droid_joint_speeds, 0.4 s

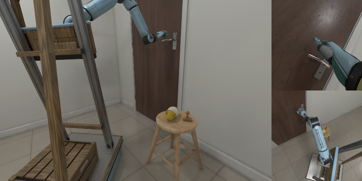R joints 50 52 -7 103 -18 -74 13, 727 -651 1021, 70 -52 -50, 40 -30 87, 0, tips 64 96 79, 23 80 105, 5 84 111, -14 79 106, -32 68 91. Torso joints 655. Camera -654 -622 960, 94 18 -30, 17 -98 -5

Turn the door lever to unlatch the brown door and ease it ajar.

[0.00, 0.24, 0.01, -0.30, 0.03, 0.06, 0.01, 1.00, 0.000, 0.000, 0.000, 0.000, -0.022, -0.010, 0.000, -0.025, -0.010, 0.003, -0.022, -0.012, 0.003, -0.017, -0.010, 0.000]
